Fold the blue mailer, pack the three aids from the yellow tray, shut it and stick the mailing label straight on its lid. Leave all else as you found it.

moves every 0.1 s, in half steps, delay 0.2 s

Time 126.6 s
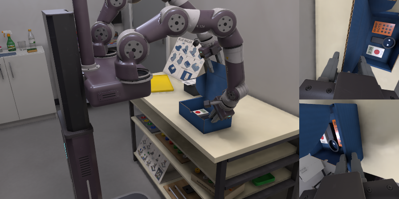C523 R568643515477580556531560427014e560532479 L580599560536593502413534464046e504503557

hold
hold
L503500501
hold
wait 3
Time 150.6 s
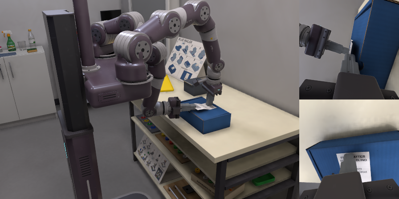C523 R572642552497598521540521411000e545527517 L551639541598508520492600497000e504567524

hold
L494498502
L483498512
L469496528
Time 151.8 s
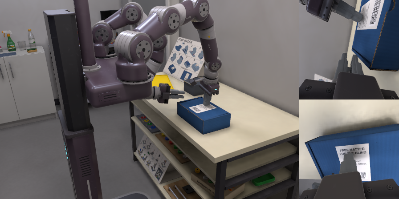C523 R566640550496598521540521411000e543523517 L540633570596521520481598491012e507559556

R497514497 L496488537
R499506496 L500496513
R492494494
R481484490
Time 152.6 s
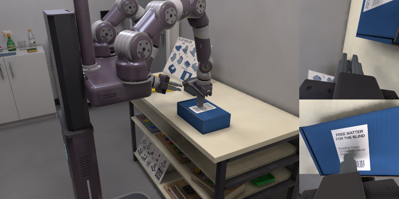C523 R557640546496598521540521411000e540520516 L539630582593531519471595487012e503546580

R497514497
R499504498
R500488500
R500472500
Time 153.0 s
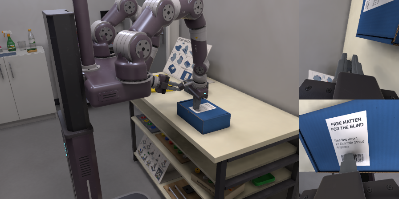C523 R554642544497598521540521411000e538521516 L538630582593531519471595487012e503546579

R500474500
R497488497
hold
hold
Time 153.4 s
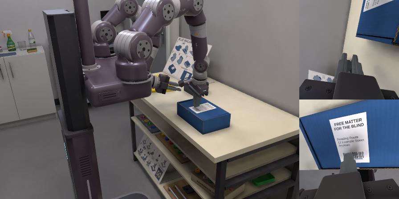C523 R554639544496598521540521411000e538518516 L538630582593531519471595487012e503546579

hold
hold
L499498496
R499498496
hold
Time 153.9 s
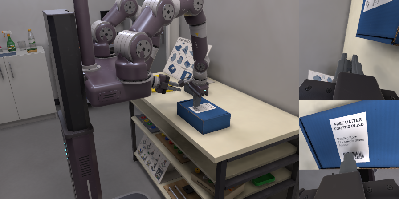C523 R554639544496598521540521411000e538517516 L538630582593531519471595487012e503546579

hold
hold
R501474496500500500530 L493488511500500500518
R505452485497500499500 L488478526
R521450459493500498500 L483474531
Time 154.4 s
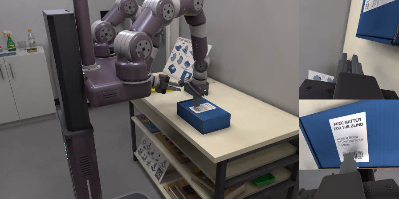C523 R554639544496598521540521411000e538517515 L538630582593531519471595487012e503546579

R536464428491500499500 L483476529
R547476411489500498500 L491484518
R550482406487500498500
R550484406487500498500
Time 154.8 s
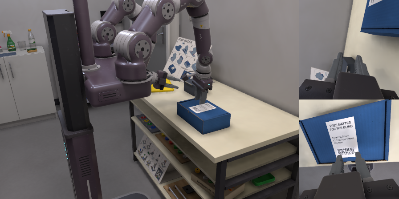C523 R558630536497598517541517410030e539509510 L536625588593532519471595486030e498541587

R549482404487500498500 L497498499
R550482406486500496500
R548484409486500496500
R542486421489500498500
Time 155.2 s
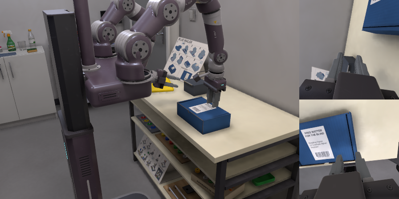C523 R569626517498600509541509409030e545505499 L536625589593532519471595487030e497541589

R533488437489500498500
R519492464
hold
hold
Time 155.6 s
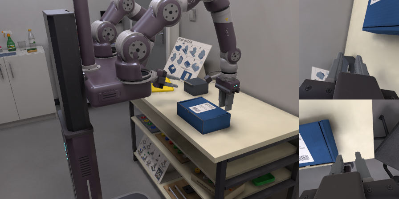C523 R578623500500600501541501409030e548504490 L535624588593532519471595487030e497541589

hold
hold
hold
hold
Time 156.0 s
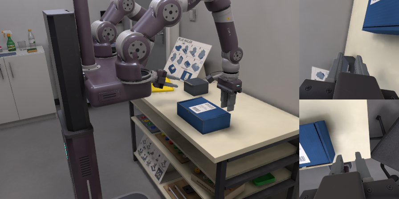C523 R579623499500600500541500409030e548504489 L535624589593532519471595487030e497541589

hold
hold
hold
hold
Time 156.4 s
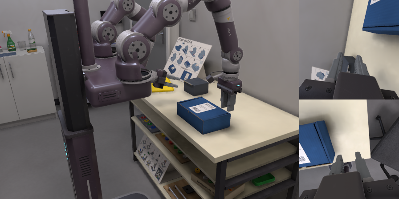C523 R579623499500600500541499409030e548504489 L535624589593532519471595487030e497541589

hold
hold
hold
hold
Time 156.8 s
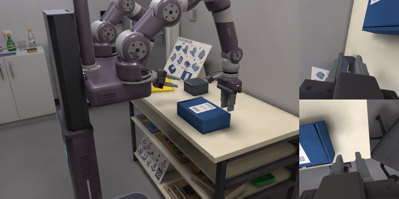C523 R579623499500600500541499409030e548504489 L535624589593532519471595487030e497541589

done
